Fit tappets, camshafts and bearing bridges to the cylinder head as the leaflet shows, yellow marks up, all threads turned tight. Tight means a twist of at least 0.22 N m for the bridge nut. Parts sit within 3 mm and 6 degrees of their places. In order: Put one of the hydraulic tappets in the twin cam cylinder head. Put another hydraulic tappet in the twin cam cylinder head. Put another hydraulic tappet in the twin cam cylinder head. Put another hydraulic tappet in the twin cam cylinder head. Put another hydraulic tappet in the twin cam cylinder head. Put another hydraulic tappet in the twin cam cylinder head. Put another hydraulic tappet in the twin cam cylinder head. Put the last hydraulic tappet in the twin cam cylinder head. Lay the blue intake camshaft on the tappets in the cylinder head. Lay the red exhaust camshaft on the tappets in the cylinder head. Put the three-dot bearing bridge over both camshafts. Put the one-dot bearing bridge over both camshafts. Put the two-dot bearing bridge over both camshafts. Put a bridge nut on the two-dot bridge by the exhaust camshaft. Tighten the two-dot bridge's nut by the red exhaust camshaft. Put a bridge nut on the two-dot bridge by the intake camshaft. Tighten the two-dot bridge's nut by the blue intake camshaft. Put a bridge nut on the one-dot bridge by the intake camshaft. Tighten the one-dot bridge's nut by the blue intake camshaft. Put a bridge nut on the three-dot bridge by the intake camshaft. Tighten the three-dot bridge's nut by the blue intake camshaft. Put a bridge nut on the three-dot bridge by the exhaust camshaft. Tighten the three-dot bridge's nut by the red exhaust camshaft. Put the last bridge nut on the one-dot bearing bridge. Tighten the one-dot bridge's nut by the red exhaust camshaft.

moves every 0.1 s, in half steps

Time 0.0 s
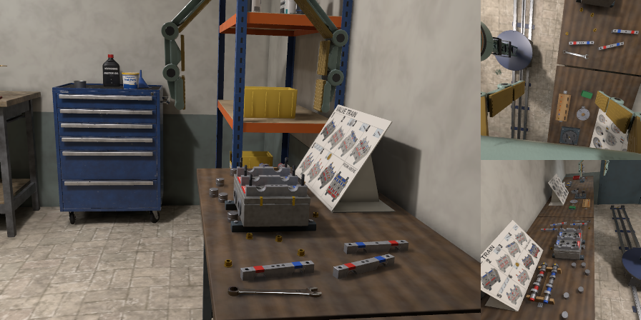C514 R506520395500600500599500511176e425350407

hold
R500500503
R501498508
R503498527
R505500551
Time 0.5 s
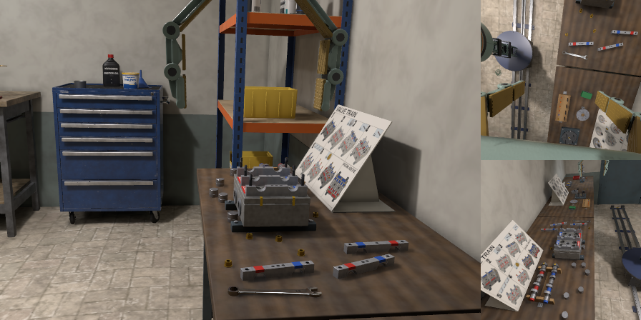C514 R506520397500600500599500511176e425350409

R509500576
R511500594
R513500608
R514500614
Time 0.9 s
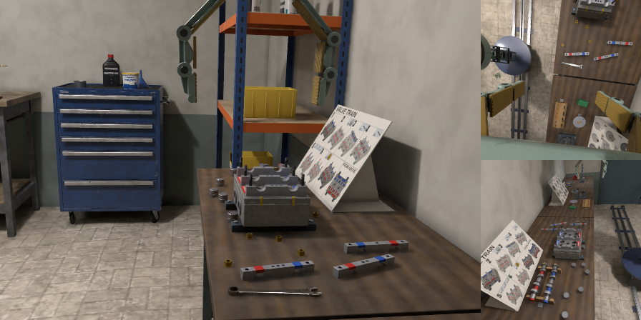C514 R508520416500600499599500511176e426351418

R514500614
R514500614
R513500615
R513500615
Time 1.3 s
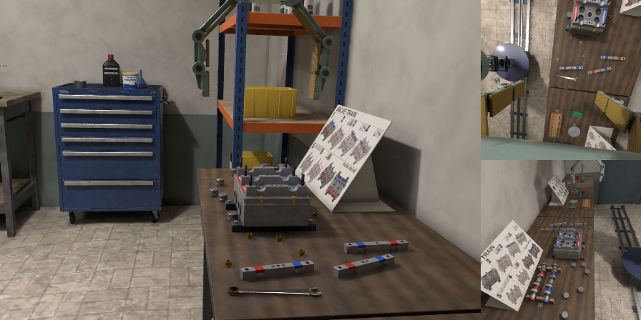C514 R511520440500600498599500511176e428352431

R514500614
R514500614
R514500614
R513498615
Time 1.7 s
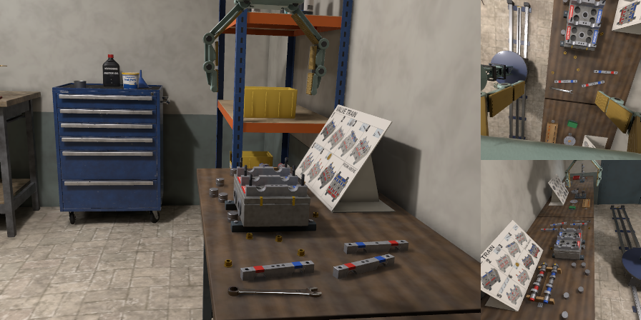C514 R514520464500600498599501511176e430355443

R516500615
R514502614
R514500614
R513500615
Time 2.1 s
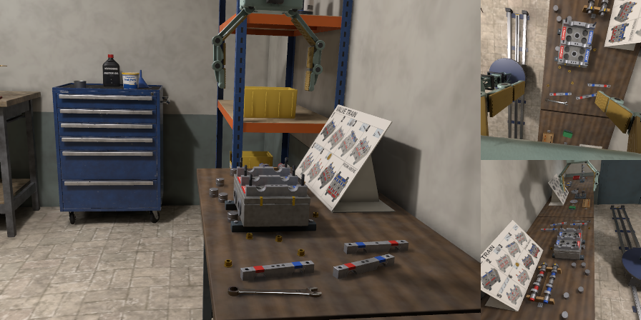C514 R516520485500600498599500511176e433360456

R516500615
R515500612
R514502604
R513502591
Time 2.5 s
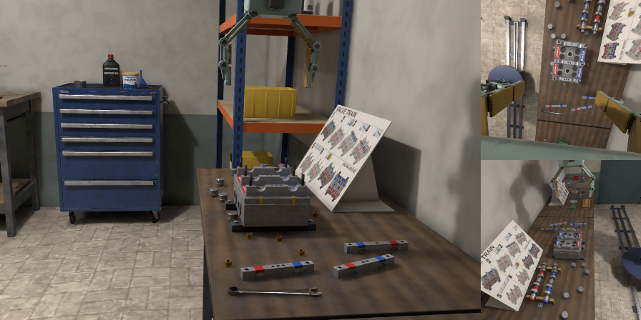C514 R519520512500600498599501511176e436366469

R510512571506498499500
R508524547
R504530525
R505528511
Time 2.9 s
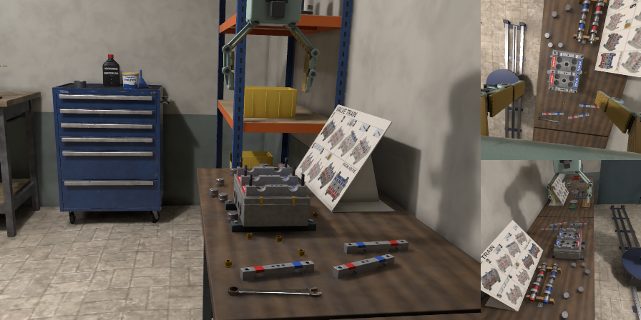C514 R521523523499600499599501512176e438371475

R502520501
hold
R500502500
R500500500
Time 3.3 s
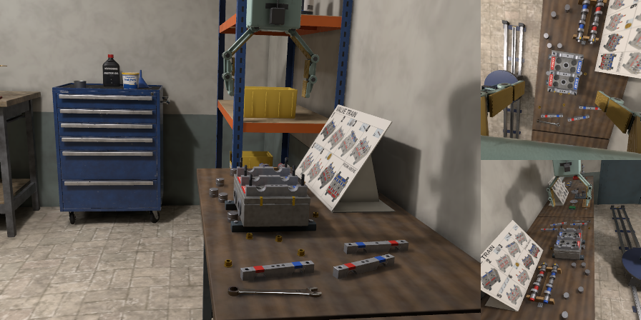C514 R521527524500600500599500512176e439372476

hold
hold
hold
R500494500500500500460
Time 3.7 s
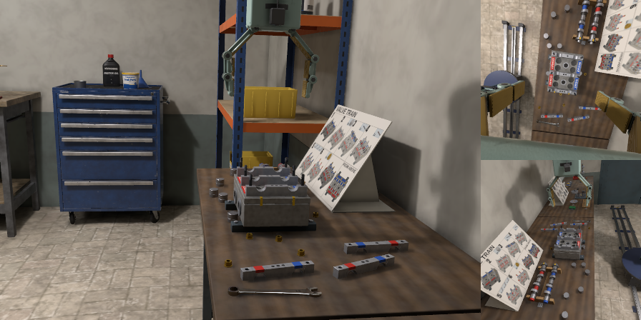C514 R521527524500600500599500512176e439372476

R498492503498500499460
R495506514498500499460
R492528529
R488552543500500500460
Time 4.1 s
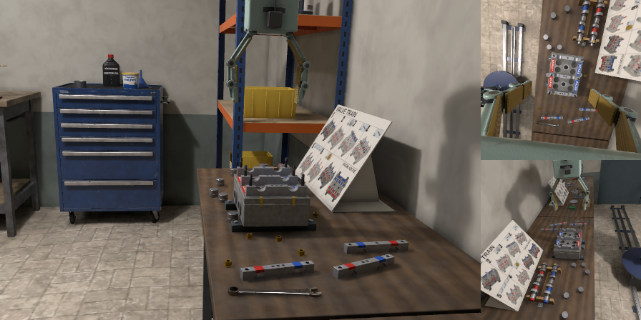C514 R520530528500600500599500512142e439373478

R481566558500500500460
R477574570500500500460
R478576575501500498460
R476574577503500500460
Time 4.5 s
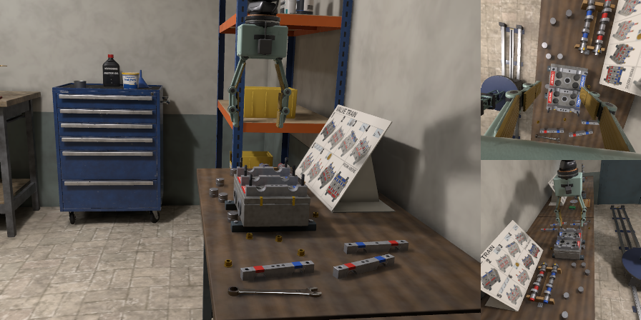C514 R515545542500600499599500512099e443382489

R474572577503500500460
R475576576503500500460
R474576573503500500471
R479578564
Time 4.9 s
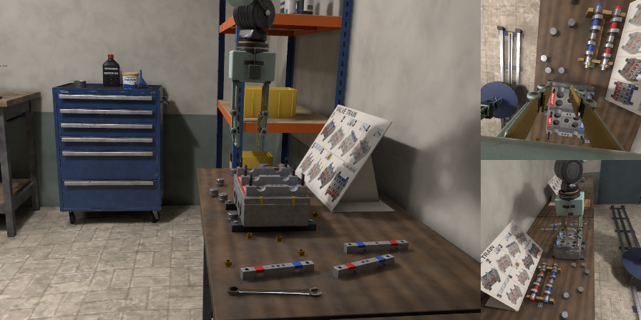C514 R510561558499600498599501512049e445394503

R485582555
R488588541
R491590526
R496582512
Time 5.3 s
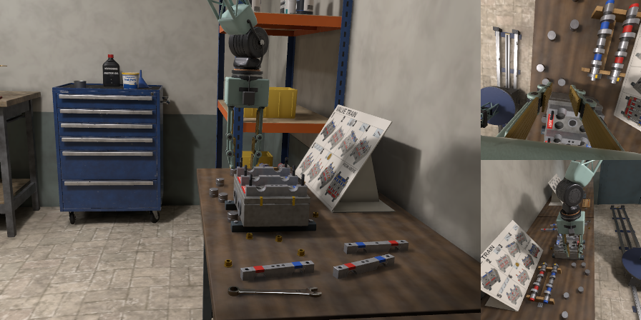C514 R507580566499600499599501512049e448407513

R500568503
R501550498
R501534498
R500516500
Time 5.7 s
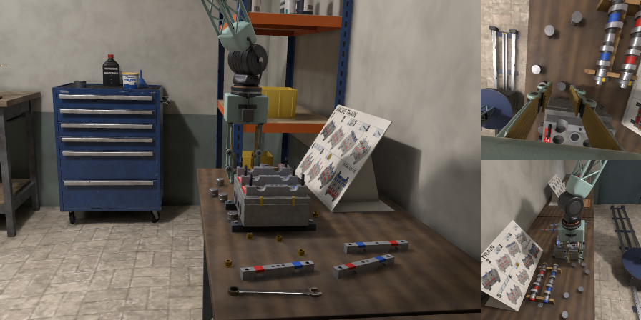C514 R507590566499600500599501512049e451415515

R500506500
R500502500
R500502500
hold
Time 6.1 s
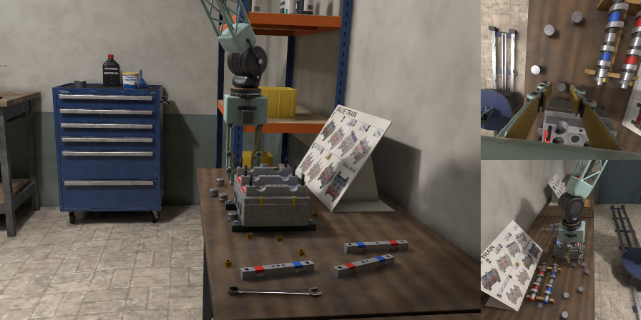C514 R507590566500600500599500512049e451415516

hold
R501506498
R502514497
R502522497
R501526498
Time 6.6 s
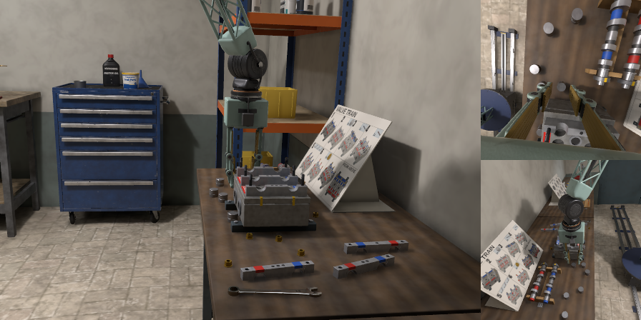C514 R508593565500600500599500512049e452417516

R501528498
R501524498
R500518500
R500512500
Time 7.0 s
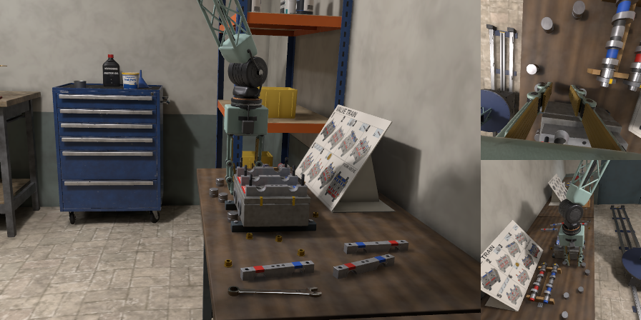C514 R508598565499600500599501512049e454421517

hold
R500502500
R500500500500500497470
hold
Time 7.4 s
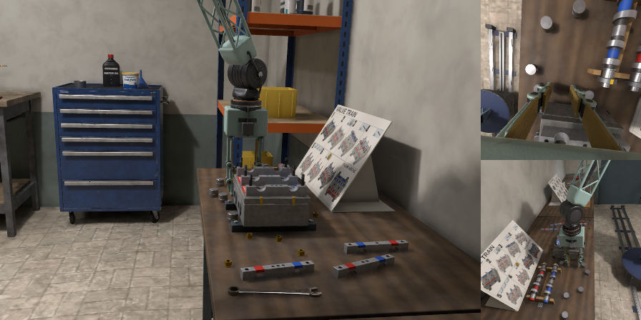C514 R508599565500600500599500512048e454421517

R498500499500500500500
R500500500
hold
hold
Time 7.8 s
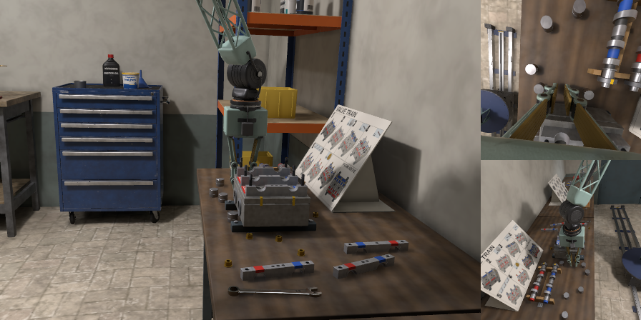C514 R508599565500600500599500512019e454421517

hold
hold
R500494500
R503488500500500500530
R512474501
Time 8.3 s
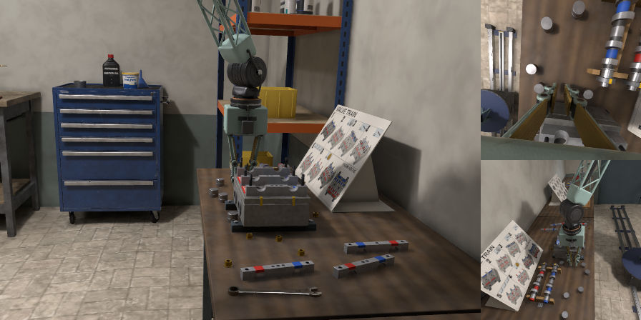C514 R508598565500600500599500512019e454420517

R528464503
R548458502
R560460502
R564472504
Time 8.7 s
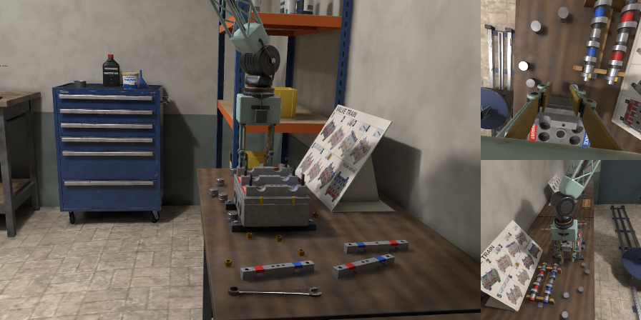C514 R519589566500600500599500512049e455419514

R560484506
R546498504
R530504499
R513510499
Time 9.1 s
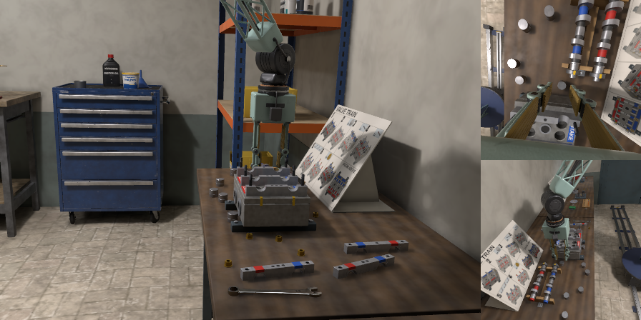C514 R527588566499600499599501512049e460424512

R504514501
R500514503
R499506502
hold
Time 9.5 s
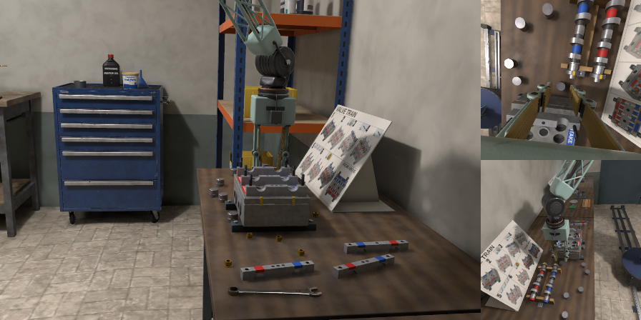C514 R527590566500600500599500512049e460425513

R500502500
R500502500
hold
hold
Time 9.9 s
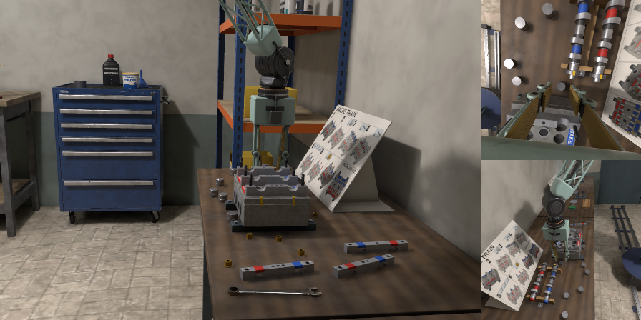C514 R527590566500600500599500512049e460425513

hold
R500508500
R498514499
R498524499
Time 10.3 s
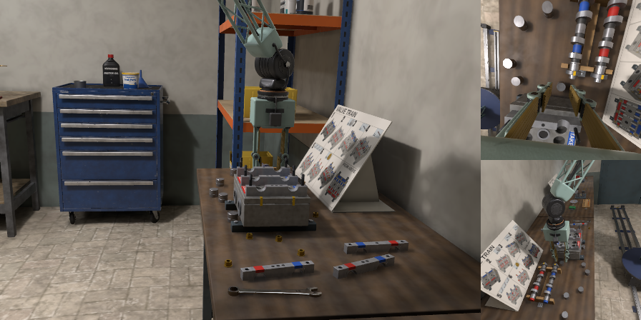C514 R527592566500600500599500512049e460426513

R498526499
R500528500
R502524501
R500518500
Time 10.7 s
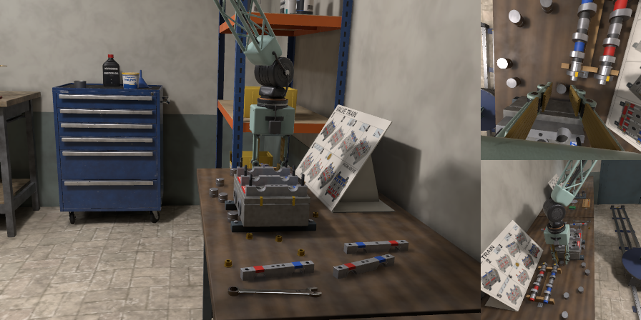C514 R527598566500600500599500512049e462430514

R501512498
hold
R500502500
R497500500500498500470
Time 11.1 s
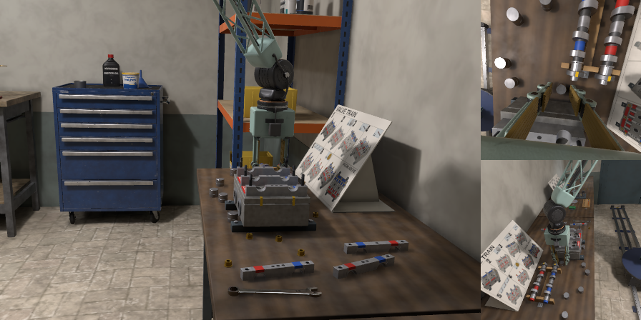C514 R527599566500600500599500512049e462431514

hold
R500500500500500500500
hold
hold
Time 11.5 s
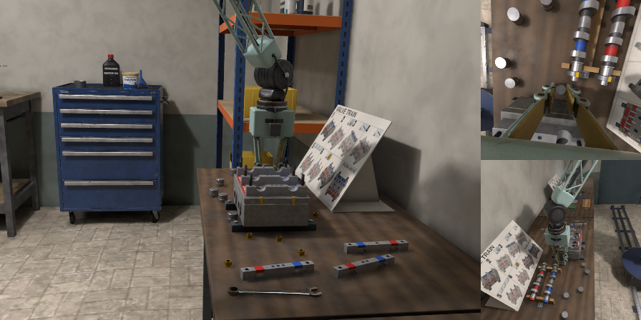C514 R527599566500600500599500512027e462431514

hold
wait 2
R500492500
R500478500
R500450500
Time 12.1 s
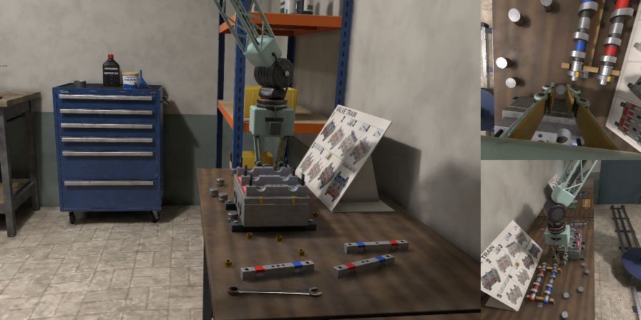C514 R527597566500600500599500512027e462429514

R500426500
R500404500
R501398498
R503398492
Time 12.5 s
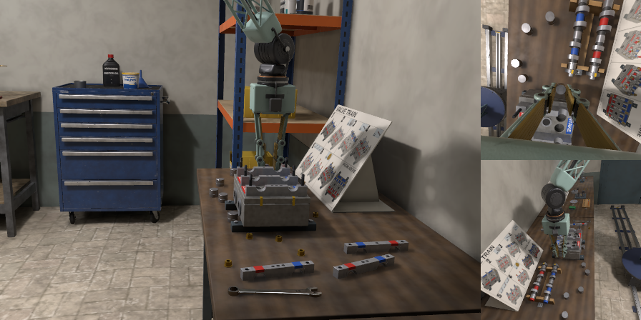C514 R527579566501600500599499512027e457416510

R506400482
R511408461
R515420442
R519462430
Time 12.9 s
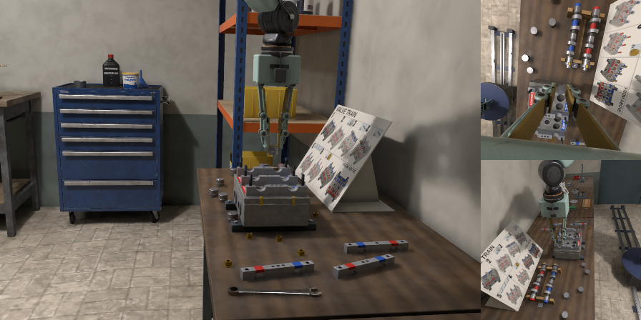C514 R529559559501600501599499512027e453403502

R519508430
R516548447
R510560465
R505556484
